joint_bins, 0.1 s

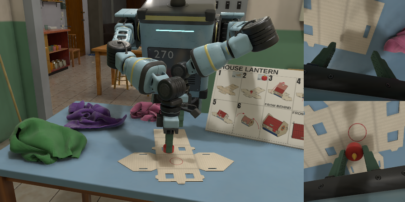R joints 96 -6 -97 51 -97 78 -44, 545 50 53, 1 0 -100, 98 22 1, 36. L joints 115 17 -122 121 -103 62 30, 335 61 65, 4 1 -100, -97 -25 -4, 80. Torso joints 466. Base. Camera 1328 152 490, -92 -19 -33, -21 98 2

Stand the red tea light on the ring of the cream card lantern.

127 126 129 124 129 127 123 82 128 128 128 128 128 128 128 185 128 128 128 128
